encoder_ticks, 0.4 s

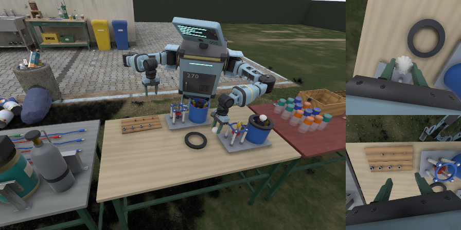R joints 108 65 -77 120 -85 100 17, 409 -311 271, 1 0 -100, -62 79 -1, 60. L joints 109 36 -100 95 -96 71 4, 540 160 145, 13 -8 -99, -82 -56 -6, 42. Torso joints 460. Base. Camera 1372 8 833, -79 -13 -59, -19 98 4
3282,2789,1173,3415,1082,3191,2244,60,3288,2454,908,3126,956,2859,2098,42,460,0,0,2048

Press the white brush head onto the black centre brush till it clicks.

3285,2789,1175,3416,1083,3193,2245,60,3334,2447,925,3282,1077,2928,1797,32,459,0,0,2048
